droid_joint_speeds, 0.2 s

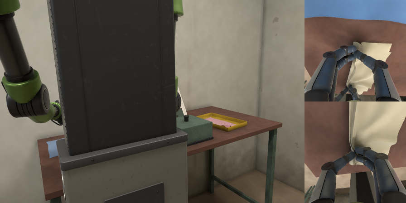R joints -33 -3 87 35 -64 113, 376 37 16, 0 -3 -100, 0 -100 3, 0, tips 0 -7 142, 12 8 145, -12 7 144. L joints -15 20 58 40 -71 94, 555 25 23, 0 1 -100, 0 -100 -1, 0, tips 0 5 142, 12 -6 144, -12 -5 144. Torso joints 804. Base. Camera -542 132 474, 88 -42 -20, -44 -90 -4

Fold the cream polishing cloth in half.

[-0.02, 0.00, 0.05, -0.02, -0.03, 0.05, 1.00, 0.000, 0.000, 0.000, 0.000, 0.000, 0.000, 0.000, 0.000, 0.000, 0.00, 0.00, 0.00, 0.00, 0.00, 0.00, 1.00, 0.000, 0.000, 0.000, 0.000, 0.000, 0.000, 0.000, 0.000, 0.000, 0.000, 0.000, 0.000, 0.00]
